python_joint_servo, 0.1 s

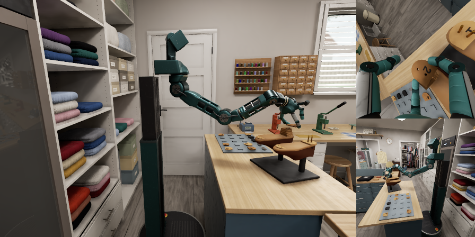R joints 21 55 70 43 -63 145, 758 -140 1176, 54 17 -83, -79 -25 -56, 68, tips 0 -47 153, 34 20 152, -35 20 152. Torso joints 737. Base. Camera 141 -1209 1433, -6 98 -21, 100 6 -2
arm.servo_j([0.374, 0.967, 1.213, 0.744, -1.095, 2.524])
arm.gripper.move(0.068)
arm.move_thumb(0.000, -0.047, 0.153)
arm.move_index(0.034, 0.020, 0.152)
arm.move_middle(-0.035, 0.020, 0.152)
torso.move(0.737)
base.move(0.000, 0.000, 0.000)

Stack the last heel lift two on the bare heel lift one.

arm.servo_j([0.434, 0.965, 1.205, 0.661, -1.036, 2.576])
arm.gripper.move(0.053)
arm.move_index(0.023, 0.013, 0.149)
arm.move_middle(-0.024, 0.014, 0.150)
